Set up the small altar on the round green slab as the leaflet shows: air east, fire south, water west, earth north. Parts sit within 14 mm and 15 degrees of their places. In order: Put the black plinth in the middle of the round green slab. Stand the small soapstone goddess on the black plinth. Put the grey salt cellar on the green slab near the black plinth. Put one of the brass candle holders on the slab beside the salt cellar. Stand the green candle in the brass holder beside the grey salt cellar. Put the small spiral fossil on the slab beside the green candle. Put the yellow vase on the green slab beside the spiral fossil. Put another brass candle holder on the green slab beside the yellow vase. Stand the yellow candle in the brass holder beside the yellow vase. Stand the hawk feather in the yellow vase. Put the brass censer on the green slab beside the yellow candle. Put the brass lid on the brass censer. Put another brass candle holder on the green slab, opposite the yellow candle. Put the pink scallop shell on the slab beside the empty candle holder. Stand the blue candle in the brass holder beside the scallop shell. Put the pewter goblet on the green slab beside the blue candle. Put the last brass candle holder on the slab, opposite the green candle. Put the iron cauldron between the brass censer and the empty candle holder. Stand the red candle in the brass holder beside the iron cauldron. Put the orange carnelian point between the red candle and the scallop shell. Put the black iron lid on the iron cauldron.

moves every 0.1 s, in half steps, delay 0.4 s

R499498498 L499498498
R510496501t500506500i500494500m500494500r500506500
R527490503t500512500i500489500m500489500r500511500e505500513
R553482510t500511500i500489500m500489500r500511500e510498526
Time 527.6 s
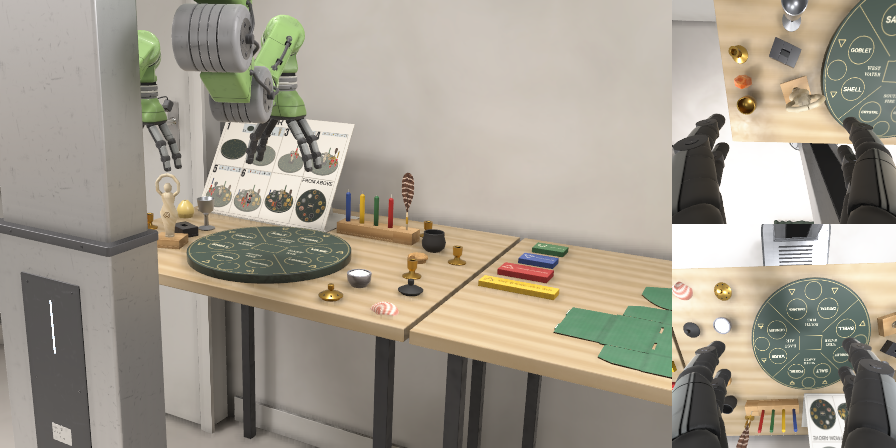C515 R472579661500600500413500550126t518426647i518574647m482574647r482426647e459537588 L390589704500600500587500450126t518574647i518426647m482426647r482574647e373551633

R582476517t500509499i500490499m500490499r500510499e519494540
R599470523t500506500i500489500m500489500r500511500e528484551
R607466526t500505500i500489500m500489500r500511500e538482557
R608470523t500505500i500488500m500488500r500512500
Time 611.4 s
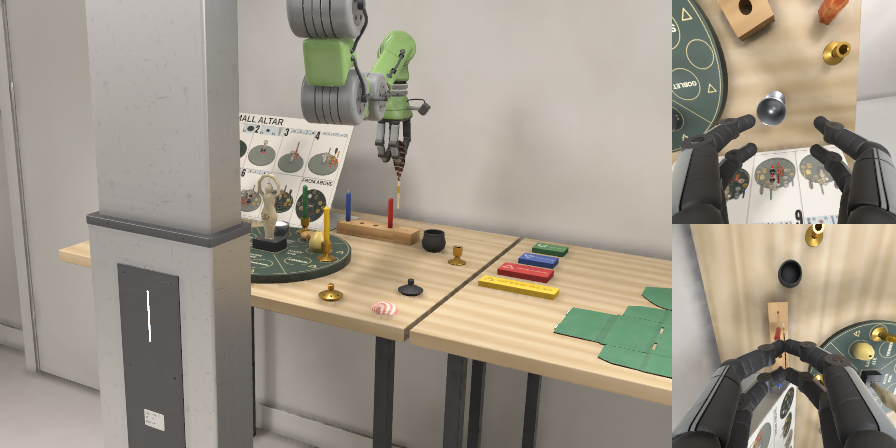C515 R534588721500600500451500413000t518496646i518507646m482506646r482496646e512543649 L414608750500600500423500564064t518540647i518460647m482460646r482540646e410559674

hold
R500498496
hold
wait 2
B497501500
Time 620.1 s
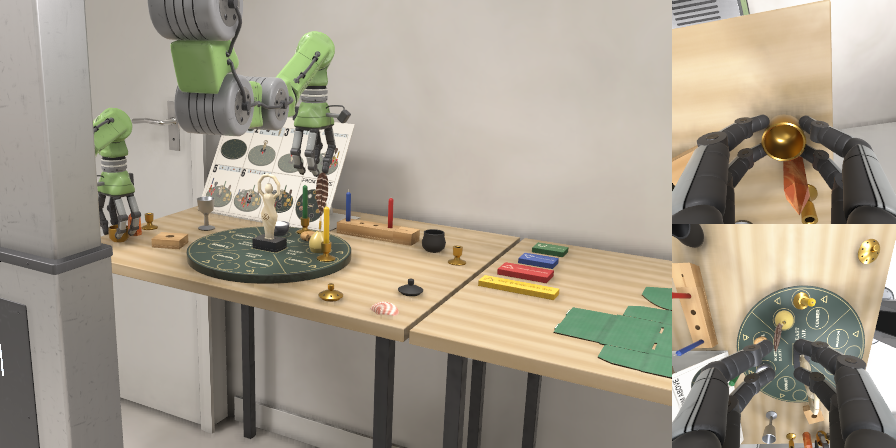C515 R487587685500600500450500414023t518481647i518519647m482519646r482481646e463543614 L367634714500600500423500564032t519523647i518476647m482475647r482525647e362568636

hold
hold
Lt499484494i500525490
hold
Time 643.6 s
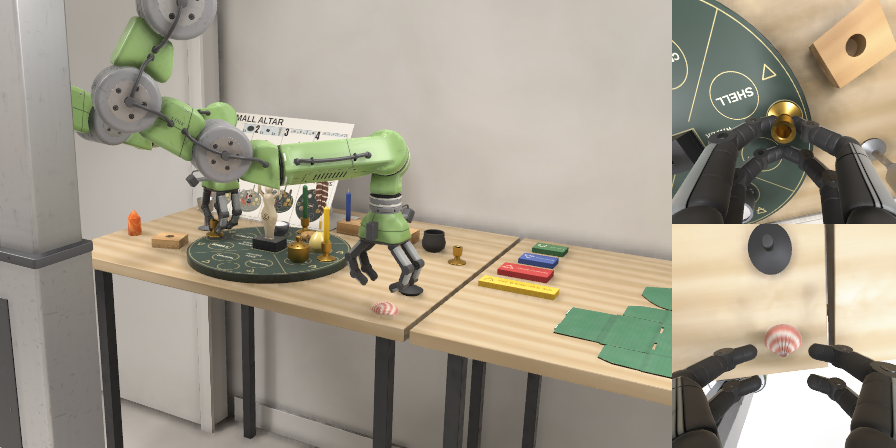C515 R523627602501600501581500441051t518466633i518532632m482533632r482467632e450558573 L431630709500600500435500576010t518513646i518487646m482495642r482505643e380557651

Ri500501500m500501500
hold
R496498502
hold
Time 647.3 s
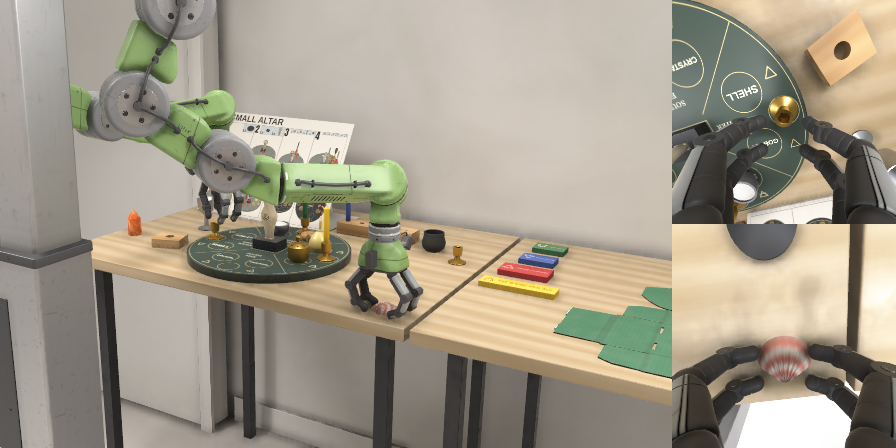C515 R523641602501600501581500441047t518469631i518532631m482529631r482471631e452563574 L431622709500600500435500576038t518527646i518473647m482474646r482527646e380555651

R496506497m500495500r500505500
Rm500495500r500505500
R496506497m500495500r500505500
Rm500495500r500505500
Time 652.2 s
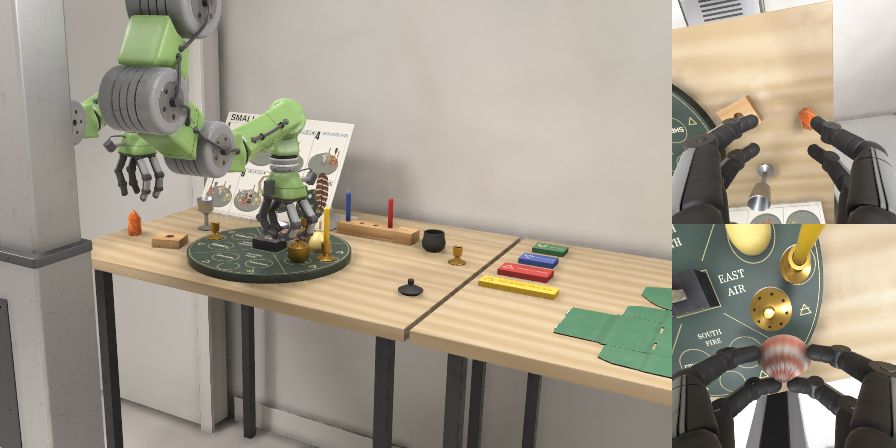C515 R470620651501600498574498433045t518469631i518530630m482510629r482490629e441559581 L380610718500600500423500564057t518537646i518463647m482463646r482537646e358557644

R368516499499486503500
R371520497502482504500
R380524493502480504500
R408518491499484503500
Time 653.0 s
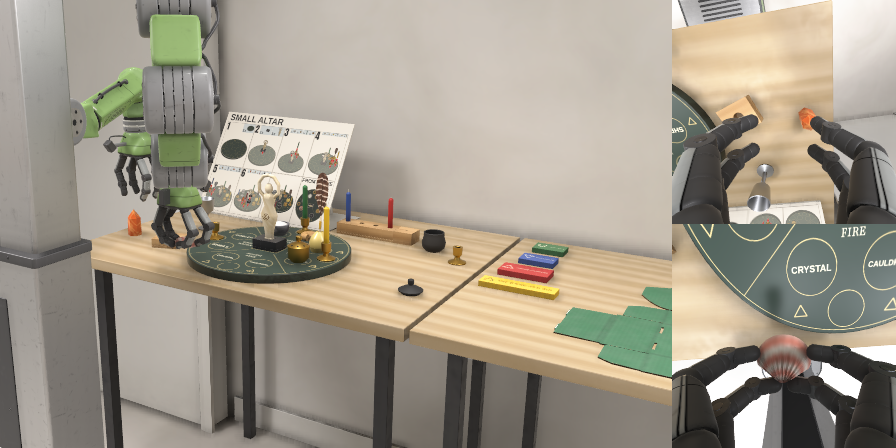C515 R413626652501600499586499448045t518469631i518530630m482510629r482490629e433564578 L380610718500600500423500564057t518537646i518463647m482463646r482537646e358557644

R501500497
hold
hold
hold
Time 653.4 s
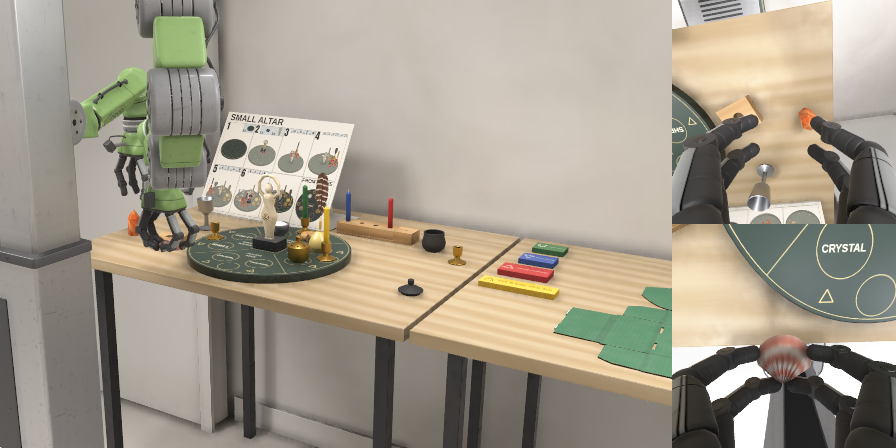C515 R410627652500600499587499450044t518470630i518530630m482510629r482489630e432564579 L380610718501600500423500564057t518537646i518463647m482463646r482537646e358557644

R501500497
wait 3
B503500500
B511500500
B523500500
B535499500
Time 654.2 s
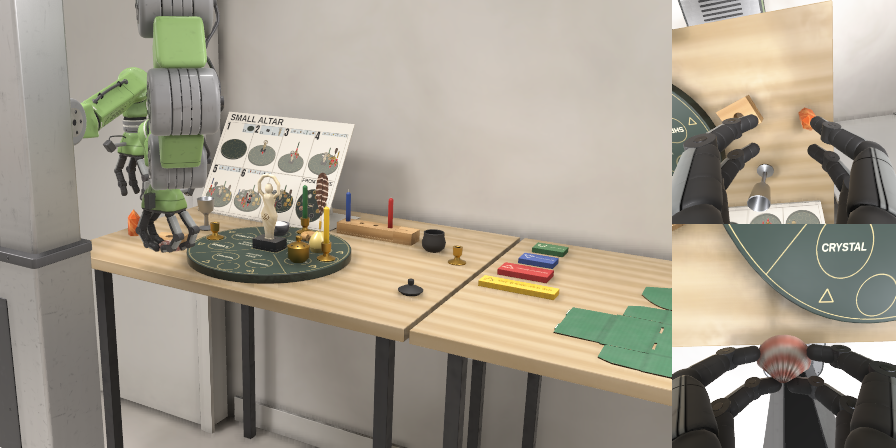C515 R409627652500600499587500450044t518470630i518530630m482510629r482489630e432564579 L380610718501600500423500564057t518537646i518463647m482463646r482537646e358557644

Rt500501500r500501499 B544499499
B550498499
B552499499
R501498497 B551499499
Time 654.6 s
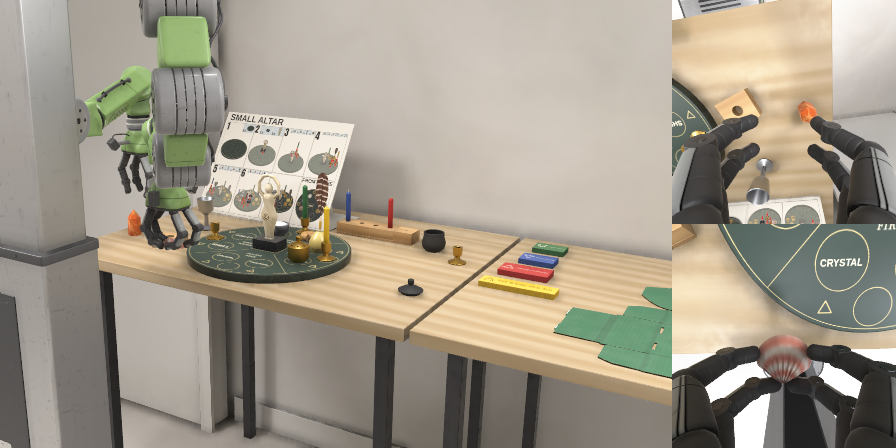C515 R412627656500600499587500450044t518470630i518530630m482510629r482489630e434564583 L383610722501600501423500564057t518537646i518463647m482463646r482537646e360557649

B546499499
Rm500501501 B539499500
B530499500
Rm500499500 B518499500
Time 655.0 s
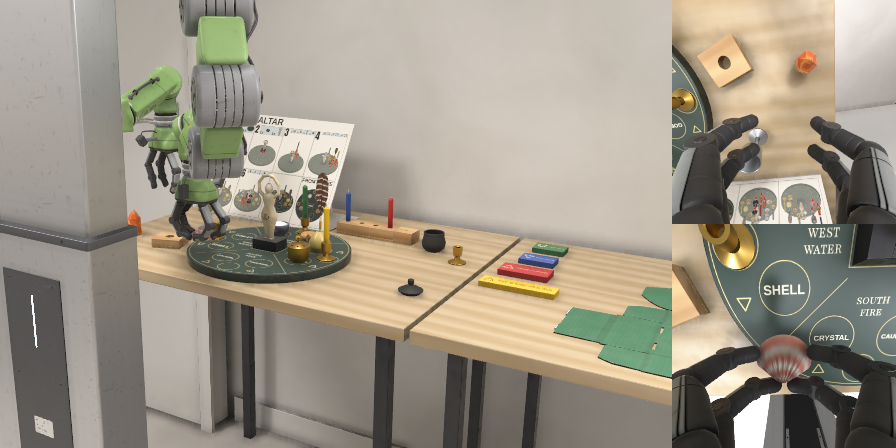C515 R426628678500600498587500450044t518470630i518530630m482510629r482490629e447564605 L397611744500600500423500564057t518537646i518463647m482463646r482537646e374557671

hold
hold
hold
hold
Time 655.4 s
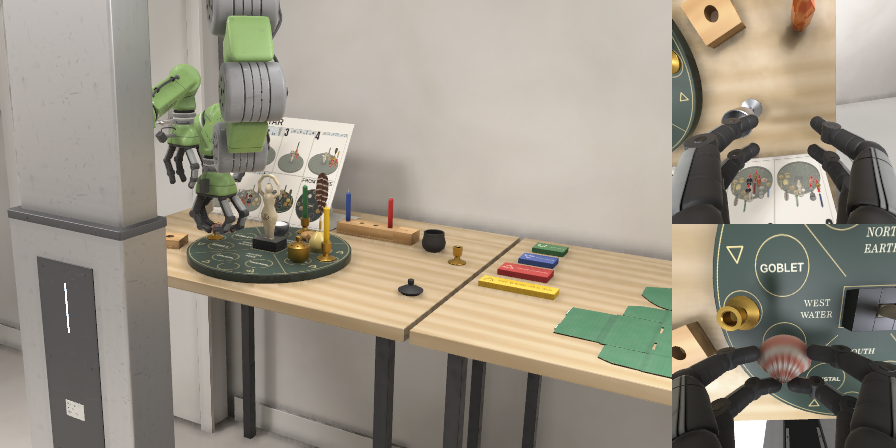C515 R432627689500600499587500450044t518470630i518530630m482511629r482490629e454564614 L403611755500600500423501564057t518537646i518463647m482463646r482537646e379557680

hold
hold
hold
hold
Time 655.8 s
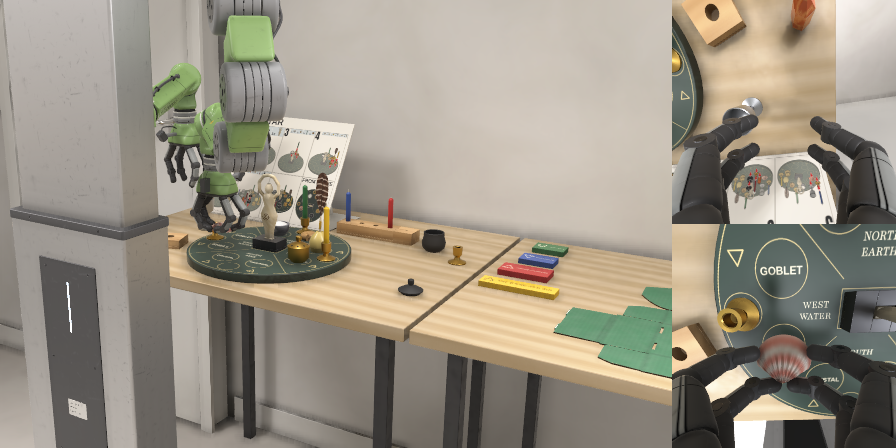C515 R432627688500600499587500450044t518470630i518530630m482510629r482489629e455564615 L403610754501600500423500564057t518537646i518463647m482463646r482537646e380557681

hold
hold
R498520496
R498540496503500501500
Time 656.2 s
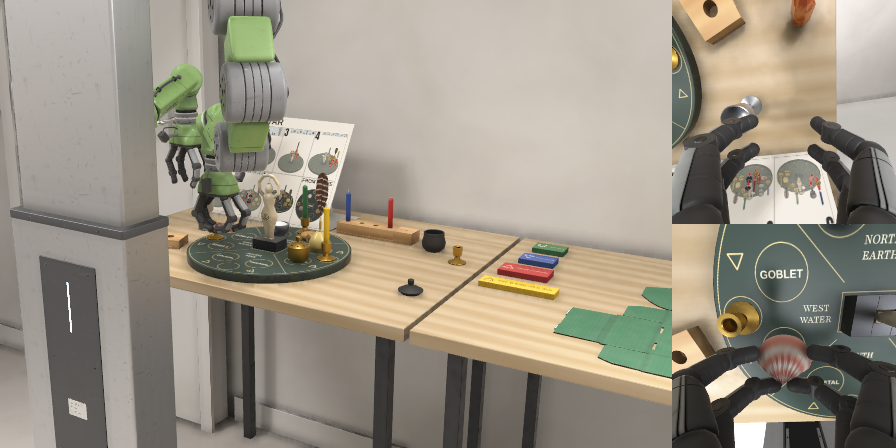C515 R433628689500600499587500450044t518470630i518530630m482510629r482489629e455564616 L403611755500600500423501564057t518537646i518463647m482463646r482537646e381557682

R499542498
R501530497
R501516497
hold
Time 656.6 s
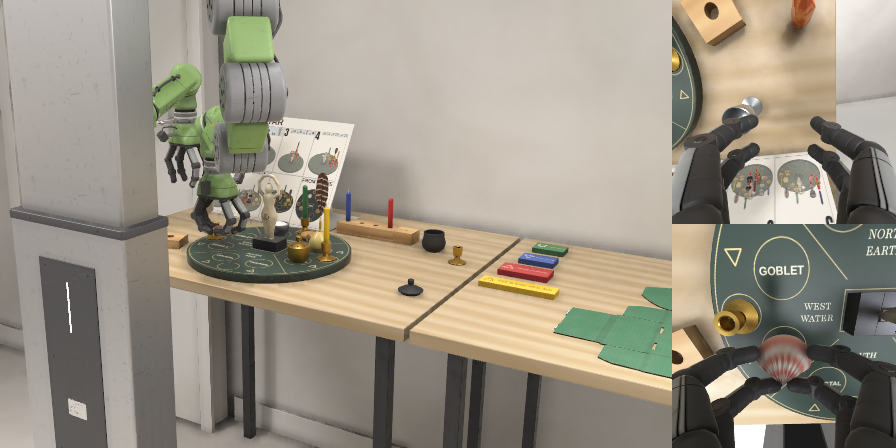C515 R432630689500600499587499450044t518470630i518530630m482510629r482489629e455565616 L403610755501600500423500564057t518537646i518463647m482463646r482537646e381557682

hold
hold
hold
hold
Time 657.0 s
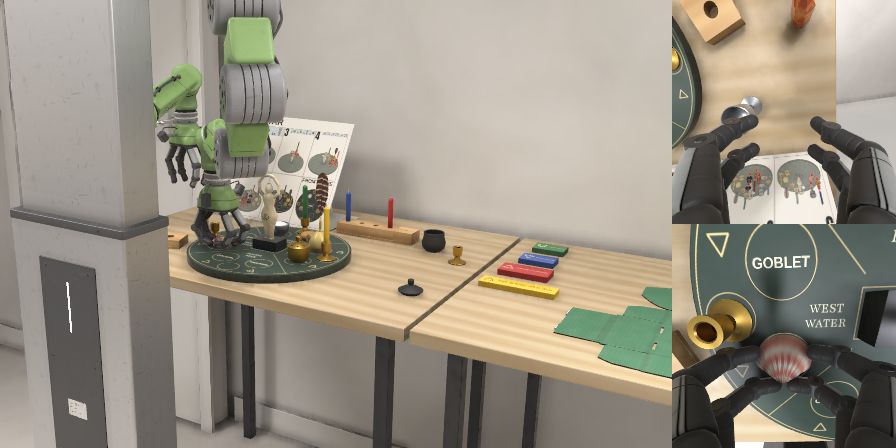C515 R432636689500600500587500450044t518470630i518530630m482510629r482489629e455567615 L403611755501600500423500564057t518537646i518463647m482463646r482537646e381557682

hold
R501498497
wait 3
Rt500501500i500498499m500501500r500500501
Rt500501500i500499500m500499500r500501500
Rt500499502i500501500m500501500r500499500
Ri500502501m500502500r500498500
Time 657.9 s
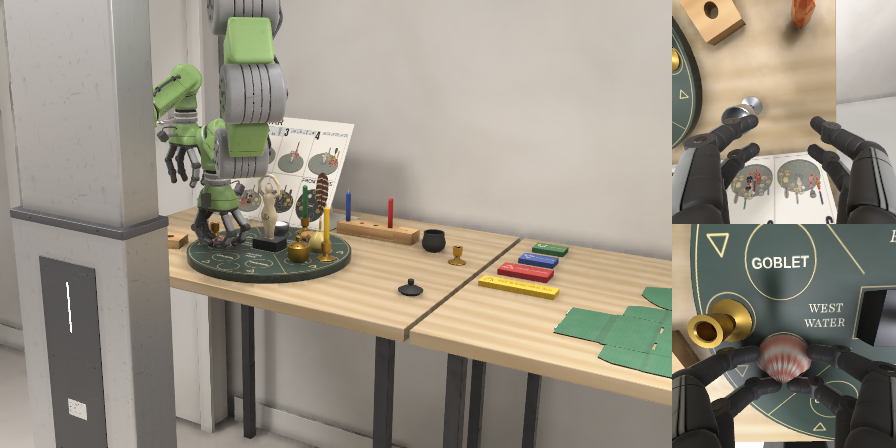C515 R432636689499600500587500450044t518470631i518530630m482510629r482489629e455567615 L403610755501600500423500564057t518537646i518463647m482463646r482537646e381557682

Rt500498504i500503502m500503500r500497500
Rt500498504i500503503m500504500r500497500
Rt500491512i500508511m500513501r500485500
Rt500483513i500508512m500522505r500478505
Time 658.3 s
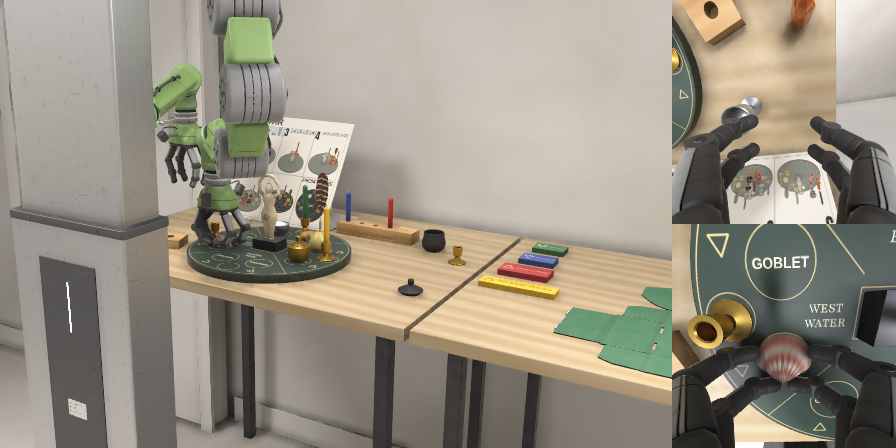C515 R432636689499600500587500450046t518469632i518531631m482511629r482488630e455567615 L403610755501600500423500564057t518537646i518463647m482463646r482537646e381557682

Rt500482511i500508510m500523511r500478510
Rt500480507i500510507
Rt501480504i500513505
R501520497t501482501i500516504
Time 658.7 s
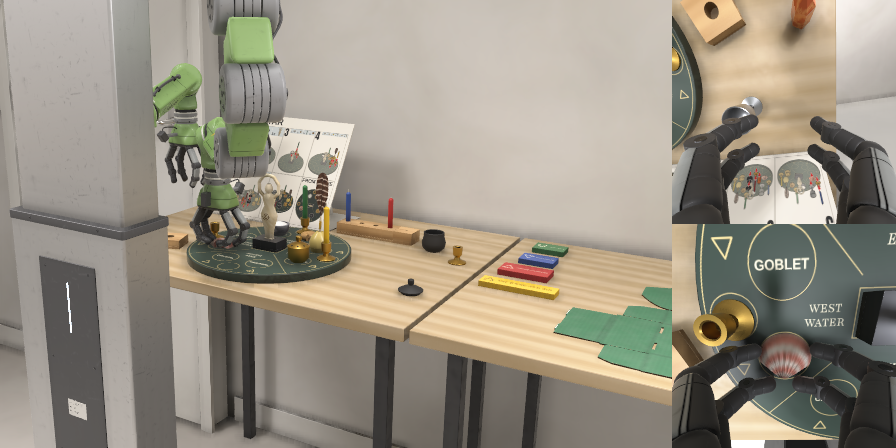C515 R432634689499600501587501450047t518471640i518534639m482523631r482475631e455566615 L403610755501600500423500564057t518537646i518463647m482463646r482537646e381557682

Rt501483500i500517503r500499501
Rt500487499i500519503
R504520495t500492499i500519503
R506518494t500496499i500520503
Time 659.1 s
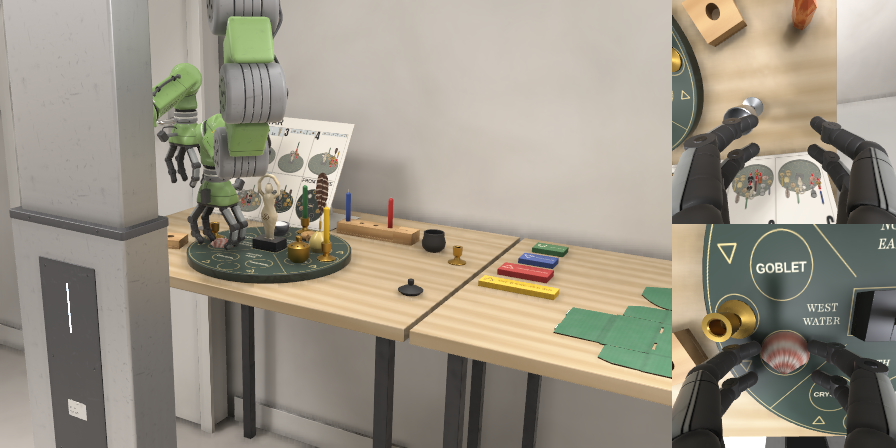C515 R432633689500600502586501450051t518466644i518533643m482539640r482461640e455566615 L403610754501600500423500564057t518537646i518463647m482463646r482537646e381557682

R508516493t500501502i500520503
R510514492t500503503i500521502
R510512492t500505503i500522502
R510510492t500508497i500512499
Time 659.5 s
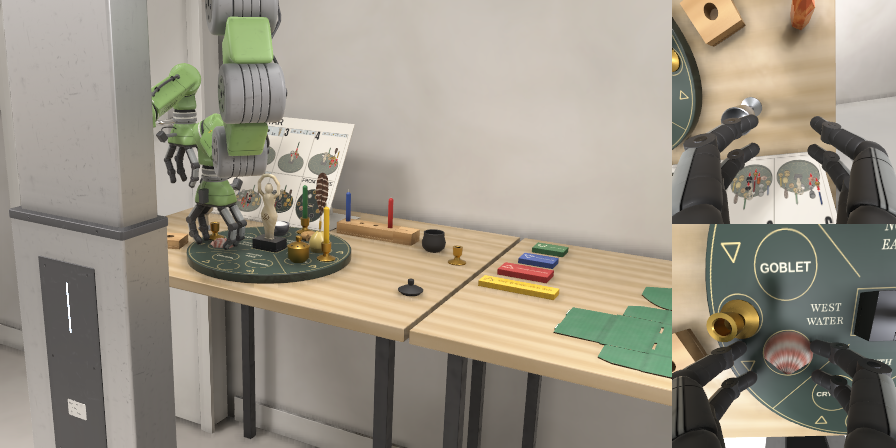C515 R431633689501600501586500450070t519451643i518537643m482539640r482460640e454566616 L403610755501600500423501564057t518537646i518463647m482463646r482537646e381557682

R510496492t500507500i500502500m500496500r500504500
R508476493498500501500t500507500i500497499m500493499r500507499
R503454496t500504500i500491498
R500450496i500493498
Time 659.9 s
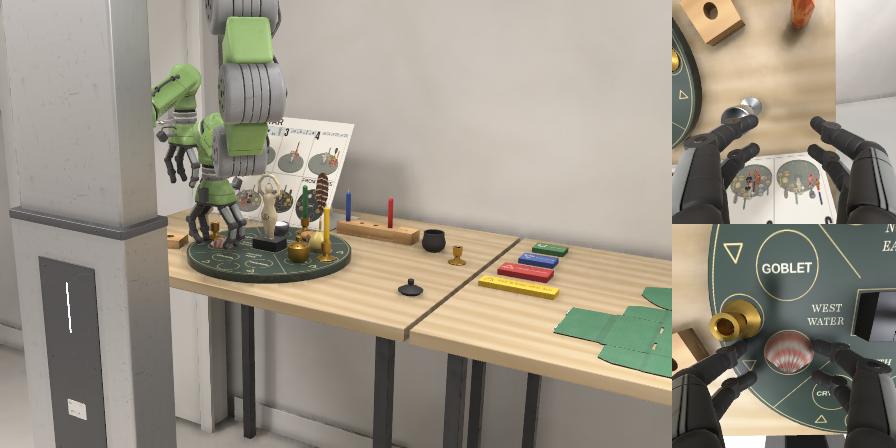C515 R431633690500600501587500450070t519453646i518539644m482539640r482460640e454566616 L403610755501600500423501564057t518537646i518463647m482463646r482537646e381557682

R498460496t500498497i500502497m500505500r500495500
Rt500498499i500503500m500503501r500497501
Rt500499497i500504499m500505501r500495501
Rm500503500
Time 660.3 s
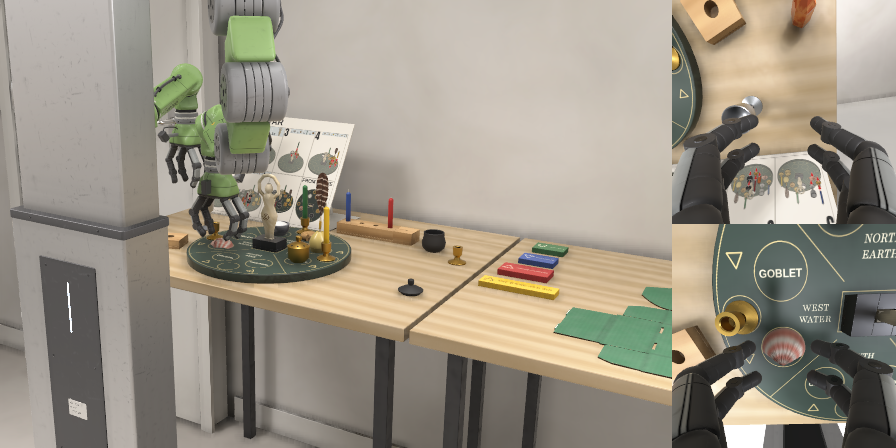C515 R433627689500600500587500450057t519462644i518536643m482533640r482467640e455565615 L403610755500600500423500564057t518537646i518463647m482463646r482537646e381557682

hold
Rt500498501i500502501m500503501r500497501
Rt500491504i500507503m500509504r500490504
Rt500477507i500522507m500518507r500482507
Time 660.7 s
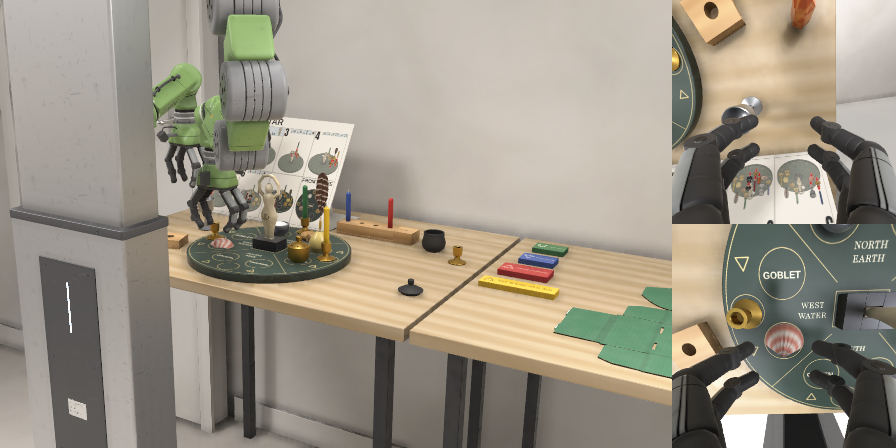C515 R432623689500600500587500450061t519461641i518538641m482537640r482462640e455563615 L403610755501600500423500564057t518537646i518463647m482463646r482537646e381557682

Rt500471505i500530505m500525506r500475506
Ri500521502m500522502r500479502
Rt500488499i500509500m500513500
Ri500506499m500506499r500493499
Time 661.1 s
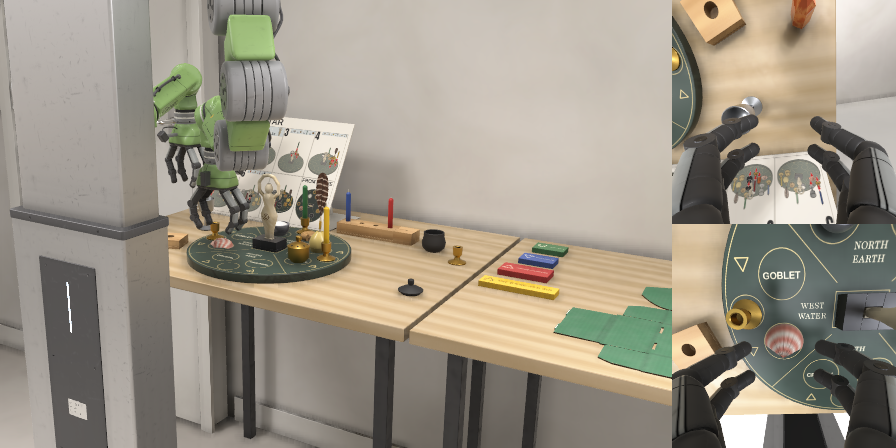C515 R432623689500600500587500450074t519455644i518544643m482545643r482455643e455563615 L403610755501600500423500564057t518537646i518463647m482463646r482537646e381557682

Rm500505499r500495499
Rt499500500
Rt500499500m500502500r500498500
R500494500500504500500t500508500i500494500m500494500r500505500
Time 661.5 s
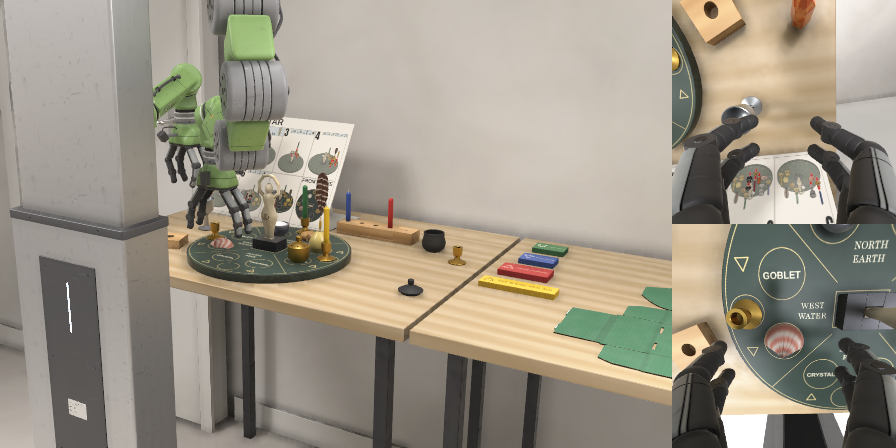C515 R432623689500600500587500450126t519427647i518571647m482571647r482430647e455563615 L403610755501600500423500564057t518537646i518463647m482463646r482537646e381557682

R498484505500514500500t500513500i500489500m500487500r500512500
R497472511500530500500i500488500m500488500r500512500
R495460516500546500500t500508500i500489500m500489500r500511500
R495452523500558500500t500506500i500488500m500488500r500511500
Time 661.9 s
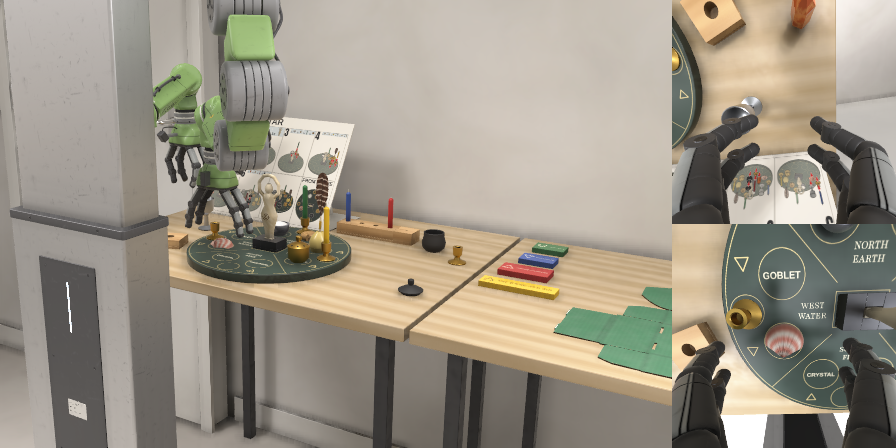C515 R432623689500600500587500450126t518426647i518574646m482574646r482426647e455563615 L403610755501600500423500564057t518537646i518463647m482463646r482537646e381557682

R492448527500564500500t500505500i500488500m500488500r500511500
R494450526500566500500t500505500i500488500m500488500r500511500
R496450525500566500500t500506500i500488500m500488500r500511500
R501454522500566500500t500508500i500488500m500488500r500511500
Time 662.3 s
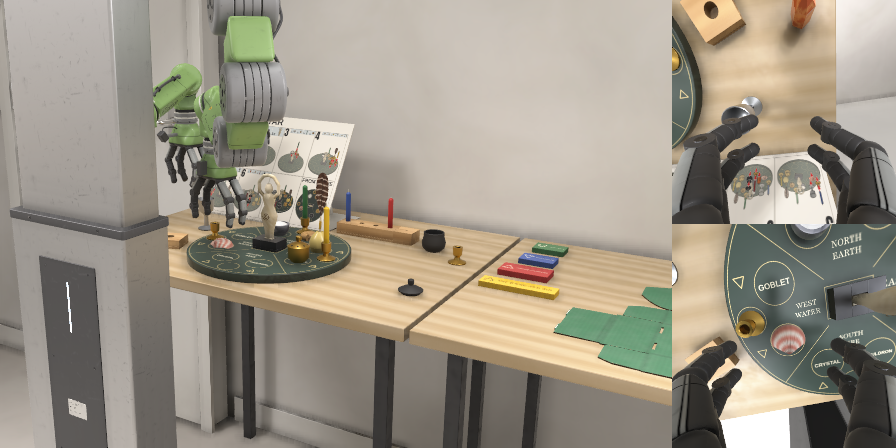C515 R431615693500600500566500425099t518442647i518557647m482556647r482443647e454561619 L403610755501600500423500564057t518537646i518463647m482463646r482537646e381557682

R510458522500566500500t500509500i500488500m500488500r500511500
R521462518500566500500t500509500i500488500m500488500r500512500
R532464517500566500500t500509500i500495500m500495500r500511500
R539470513500564500500t500509500i500495500m500495500r500505500
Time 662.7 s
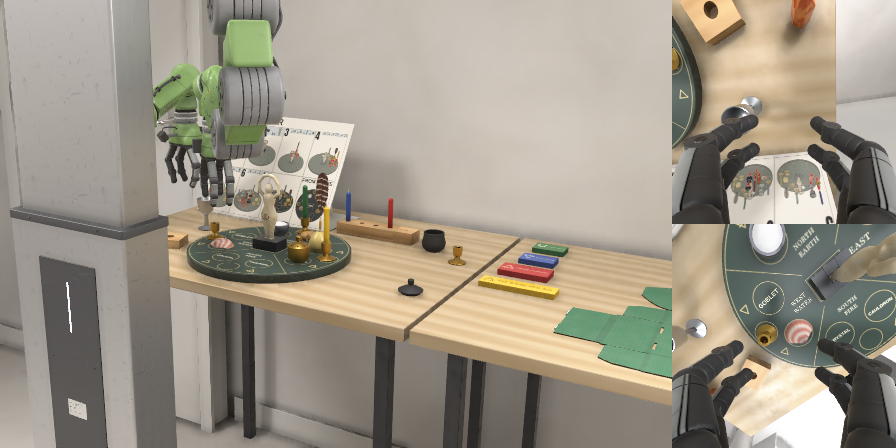C515 R430606698500600500529500404079t518448647i518544647m482543647r482455647e452559624 L403610755501600500423500564057t518537646i518463647m482463646r482537646e381557682

R547474511500564500500t500512500i500496500r500504500e509484513 Le501502502
R553476510500566500500t500502499i500495499m500495499r500505499e512478509 Le501504502
R559478508500566500500t500503499i500491498m500492498r500509498
R564480508499566498500t500504500i500499500m500501500r500500499
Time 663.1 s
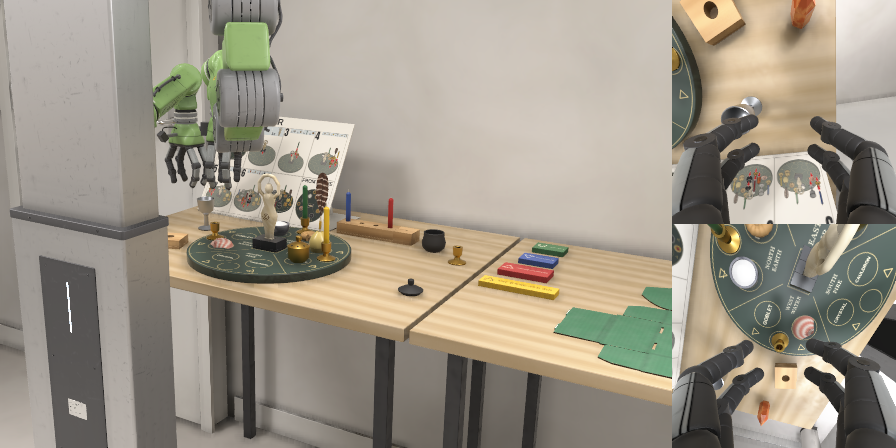C515 R437598703500600500475500403055t518461647i518532647m482531647r482469647e452557630 L403610755501600500423500564057t518537646i518463647m482463646r482537646e381557682

R568480508499566498500t500505500i500497500m500497500r500503500
R574484505500566500500t500501500i500504501m500504501r500496501
R577486503500566500500t500501500
R579486502499566498500
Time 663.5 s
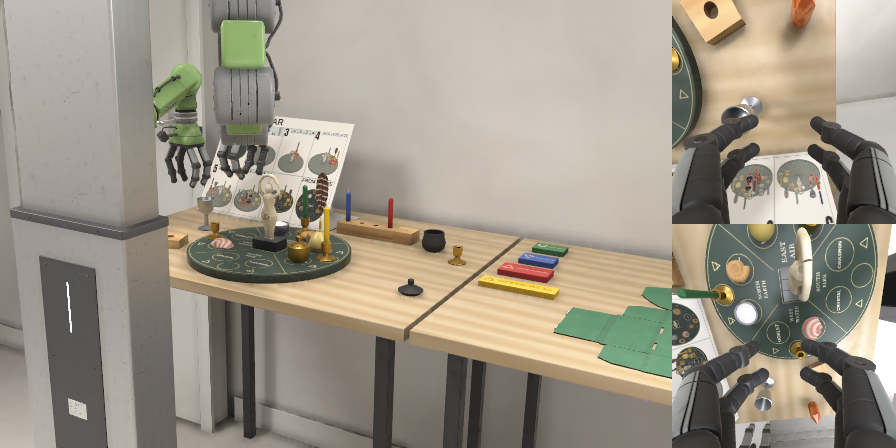C515 R447593705499600500437500423043t518467646i518525646m482525646r482475646e455554631 L403610755501600500423500564057t518537646i518463647m482463646r482537646e381558682

R581488501499566498500m500501500
R585490501500566500500
R588492502500566500500
R588492502499566498500
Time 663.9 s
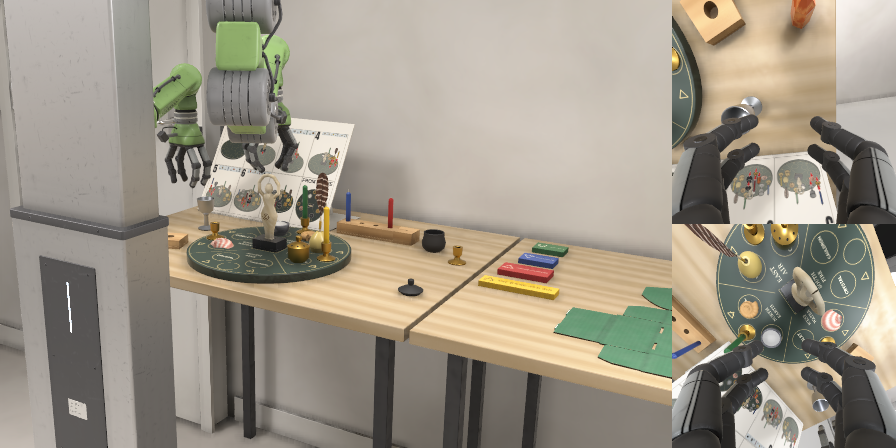C515 R463590707499600500407499462042t518470646i518528647m482528646r482472646e459553633 L403610755501600500423500564057t518537646i518463647m482463646r482537646e381558682

R585494501499564498500
R583494505501564497500
R579496507501566497500
R576498509501566497500
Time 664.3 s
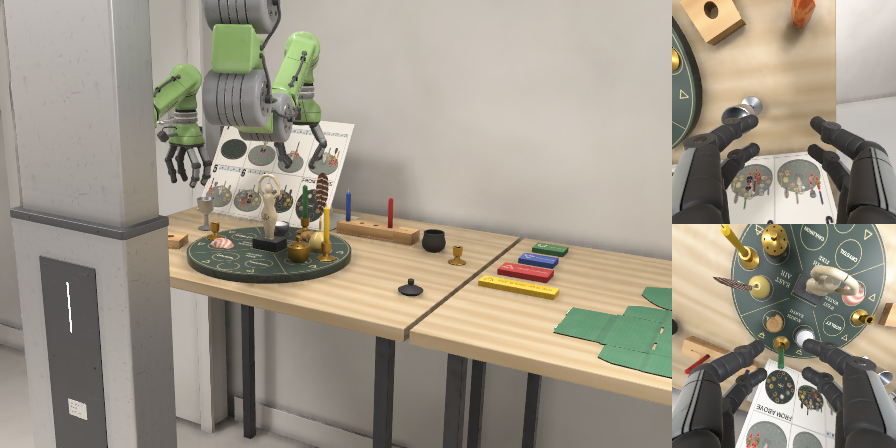C515 R483588707499600500401499517042t518471646i518529647m482529646r482471647e466553638 L403610755501600500423500564057t518537646i518463647m482463646r482537646e381558682

R572500511502566499500
R569502514502566499500
R565506519500566500500
R556510524499566498500
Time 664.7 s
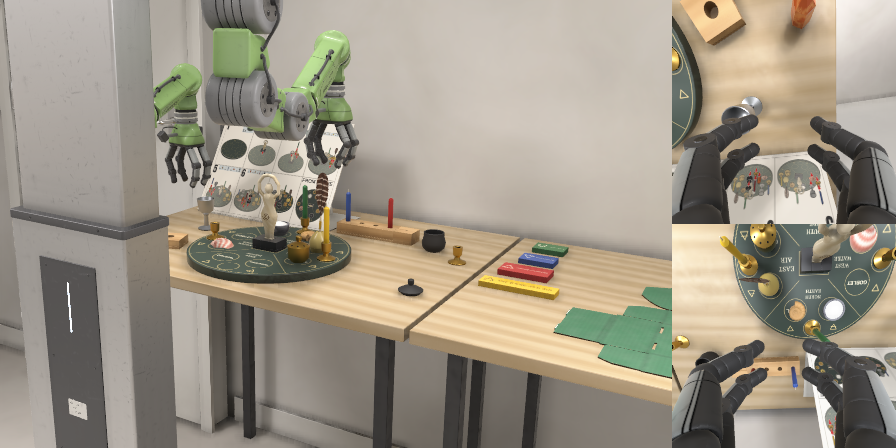C515 R499588709500600500417500556042t518471646i518529647m482529646r482471647e472553641 L403610755501600500423500564057t518537646i518463647m482463646r482537646e381558682

R545516532501566497500
R530524543502564499500
R507536555502562499500
R487548569503560496500
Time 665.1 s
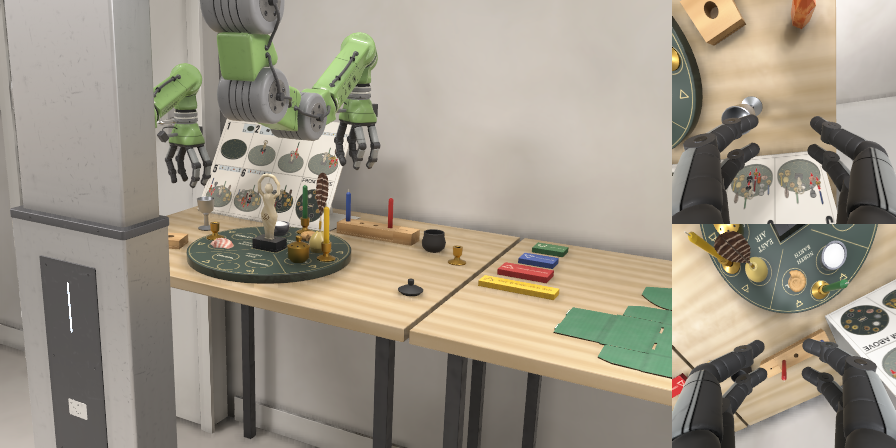C515 R513589713499600499454500589042t518471646i518529647m482529646r482471647e480553648 L403610755501600500423500564057t518537646i518463647m482463646r482537646e381558682

R471558580503558496500
R464556577504550498500
R471540555504536500500
R481524531504522500500
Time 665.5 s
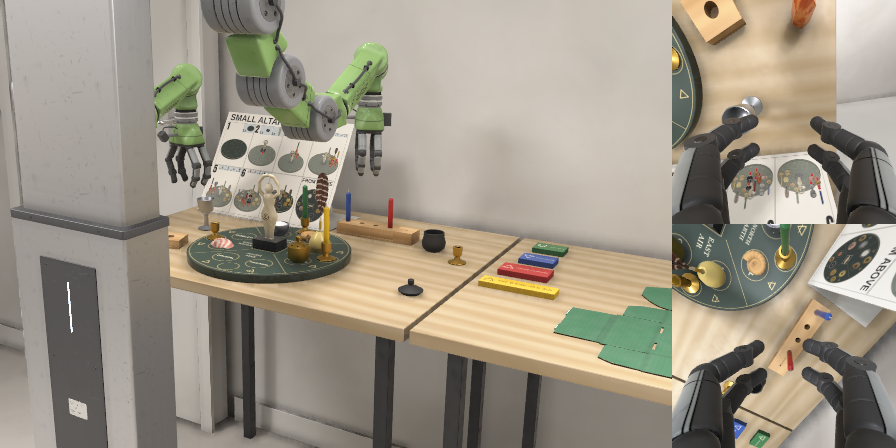C515 R518596723499600498499502600042t518471646i518529647m482529646r482471647e485555657 L403610755500600500423500564057t518537646i518463647m482463646r482537646e380558681

R491510512
R496502502504502498500
hold
hold
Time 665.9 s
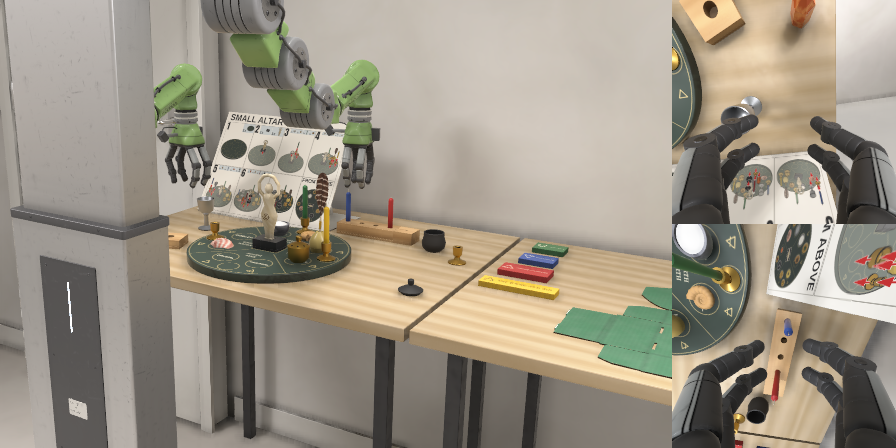C515 R513607738499600499533502594042t518471646i518529647m482529646r482471647e484550667 L403611755501600500423500564057t518537646i518463647m482463646r482537646e380558681

hold
hold
R498498496
hold
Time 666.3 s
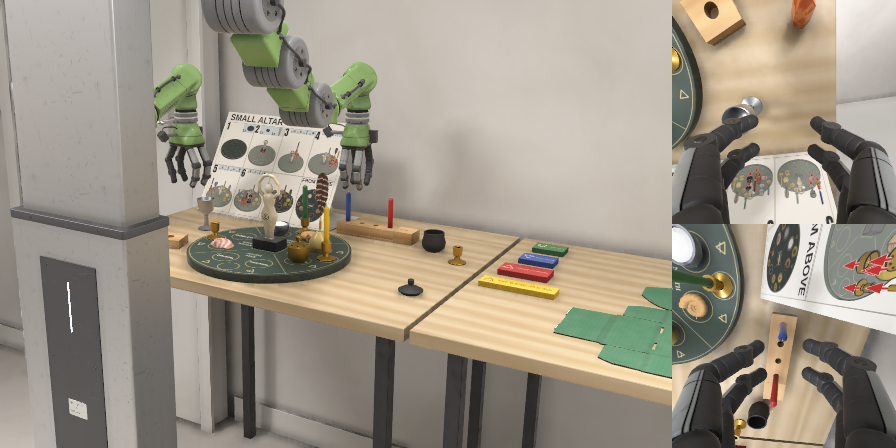C515 R513607739500600500534500594042t518471646i518529647m482529646r482471647e483550667 L403610755501600500423500564057t518537646i518463647m482463646r482537646e380558681

hold
hold
hold
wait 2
R500498496
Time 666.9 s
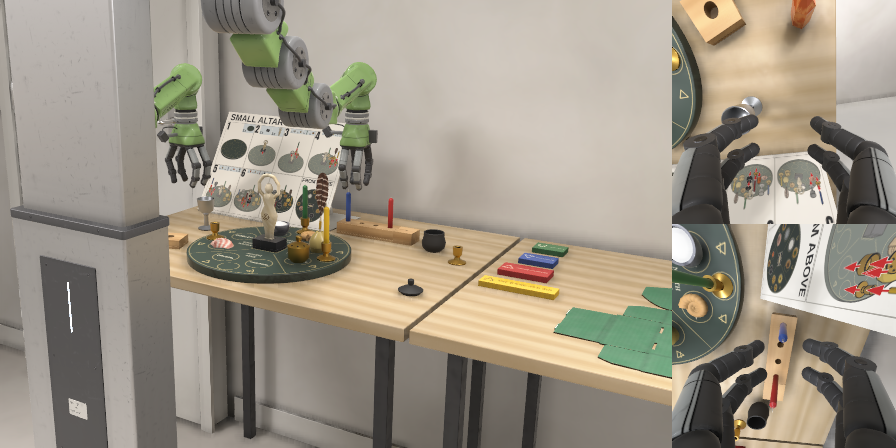C515 R512607739500600500534500594042t518471646i518529647m482529646r482471647e483550667 L403610755501600500423500564057t518537646i518463647m482463646r482537646e380558681

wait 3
R501516497t500505500i500495500m500495500r500505500
R503534496t500510500i500489500m500490500r500511500
R502542495t500512500i500488500m500488500r500512500
R500538496t500512500i500488500m500488500r500512500
R498522496t500502499i500497499m500497499r500503499
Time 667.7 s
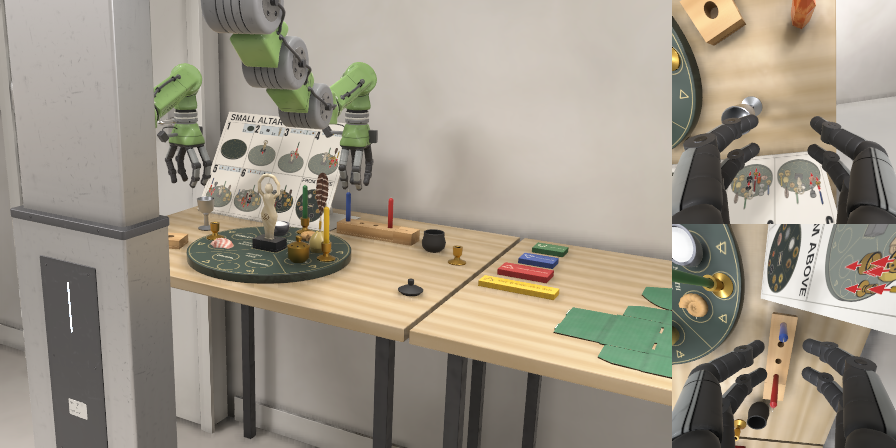C515 R512608738500600500534500594040t518472646i518528647m482528646r482472647e483550667 L403610755501600500423500564057t518537646i518463647m482463646r482537646e380558681

Rt500507497i500488496m500489496r500511496
Rt500504500i500496500m500496500r500504500
Rt500502501m500498501
Rt500498500i500500501m500503501r500498501
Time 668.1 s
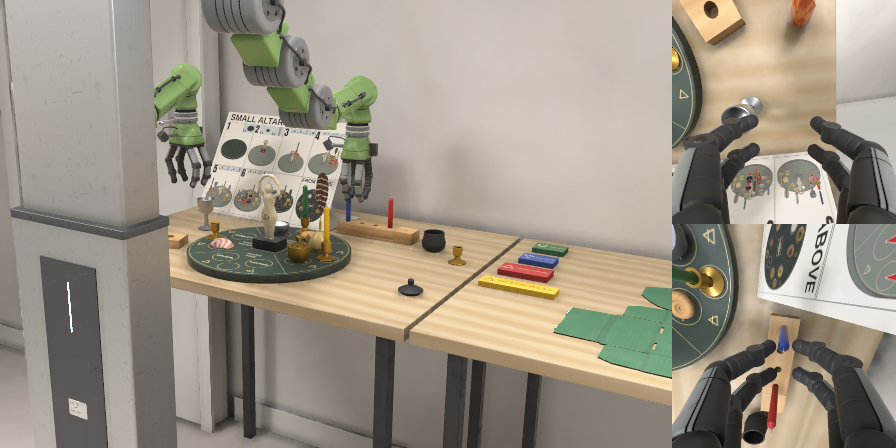C515 R513616738500600500534500594014t518486646i518515647m482515646r482485647e483551667 L403610755501600500423500564057t518537646i518463647m482463646r482537646e380558681

Rt500505497i500489495m500492496r500508496
Rt500513494i500480490m500482491r500518491
R501498497t500517492i500477487m500478489r500521489
Ri500478488m500483491
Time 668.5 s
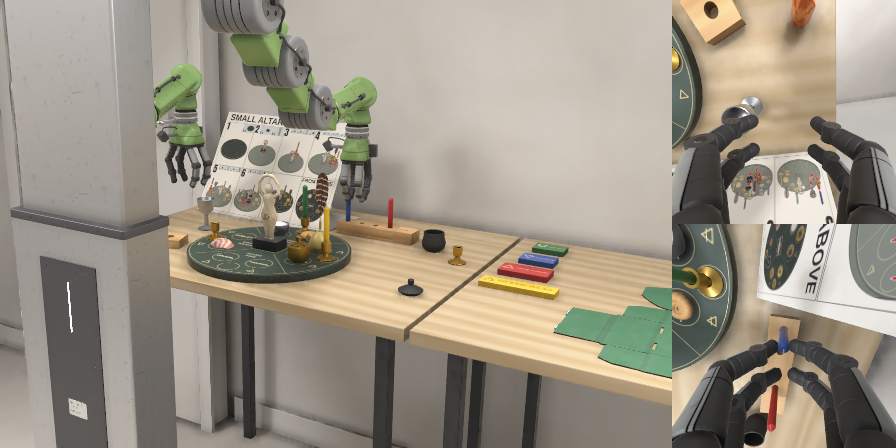C515 R513616738500600500534500594010t518487646i518513647m482512646r482489646e483551666 L403610755501600500423500564057t518537646i518463647m482463646r482537646e380558681

Rt500513494i500481491m500486494r500514493
Rt500508497i500488495m500494498r500506497
Rt500506498i500491497m500496499r500504499
hold
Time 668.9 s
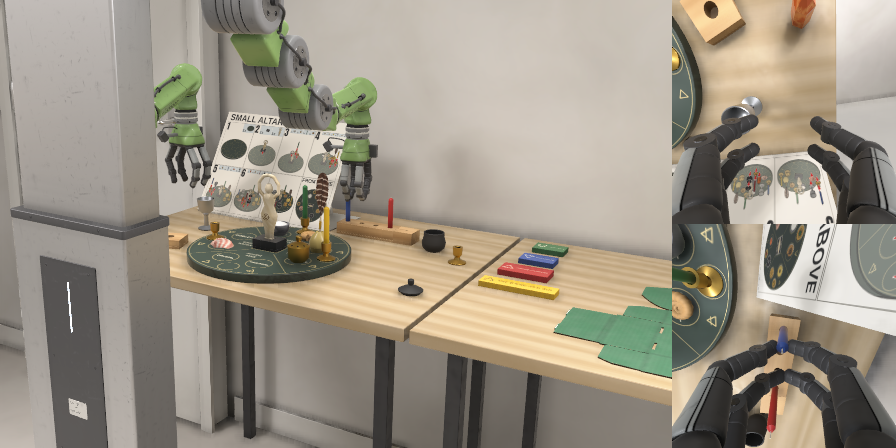C515 R513616738500600500534500594006t518488645i518510645m482506643r482495643e483551666 L403610755501600500423500564057t518537646i518463647m482463646r482537646e380558681

R499496498
R498480496i500490496
R500460496
R501446497
R498438496t500509496i500487494m500492496r500508496
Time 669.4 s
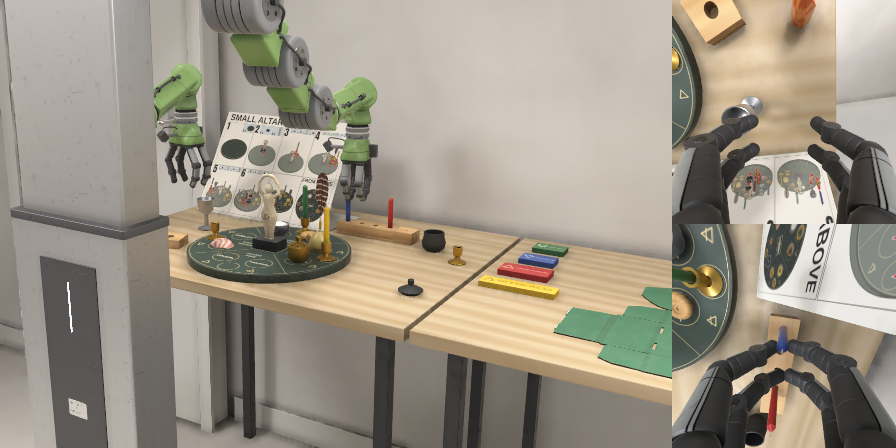C515 R513616738500600500534500594008t518488646i518511646m482506644r482494644e483551666 L403610755501600500423500564057t518537646i518463647m482463646r482537646e380558681

R493434495498498501500t500511496i500484493m500490495r500511495
R481438490498492501500t500513495i500482492m500487494r500513494
R447450479498480501500t500514494i500479490m500485493r500515492
R413464466498468501500t500516493i500477488m500483491r500517491
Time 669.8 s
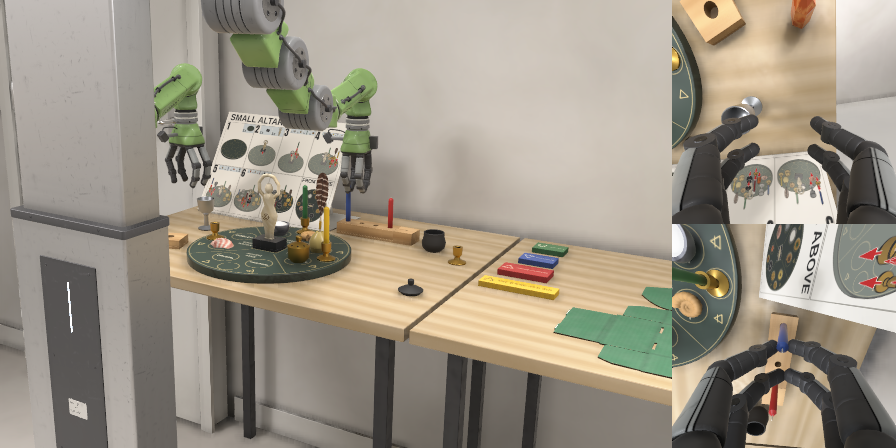C515 R513609738500600500534499594008t518488646i518511646m482506644r482494644e483551666 L403610755501600500423500564057t518537646i518463647m482463646r482537646e380558681

R387478457498460501500t500516492i500476487m500482490r500518490
R379486454498456501500
R377492454498454501500
R377496454498454501500
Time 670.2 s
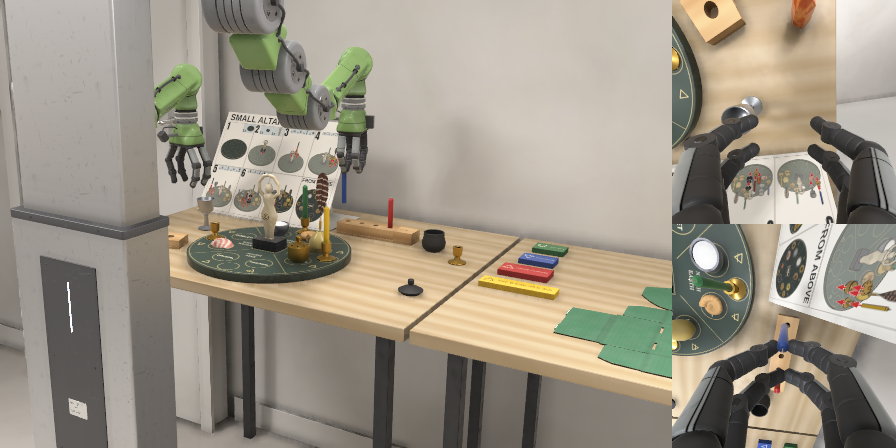C515 R505596735500600500524500597006t518488646i518510646m482506644r482495644e478554664 L403611755500600500423500564057t518537646i518463647m482463646r482537646e380558681

R378498453497456499500
R378498453498454501500
R378498453498454501500
R378500453496454502500
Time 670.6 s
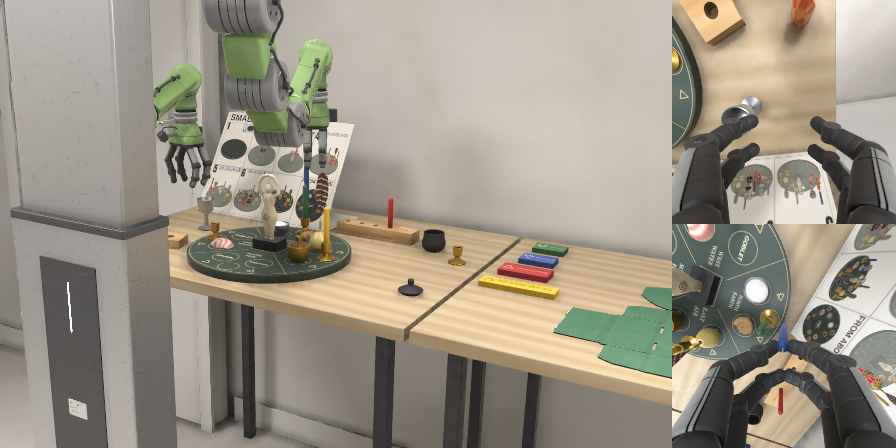C515 R483593728500600501497499600006t518489646i518510646m482505644r482495644e469559657 L403610755501600500423501564057t518537646i518463647m482463646r482537646e380558682

R378502453496456502500
R385508456498458501500
R410518465498466501500
R438526475498476501500
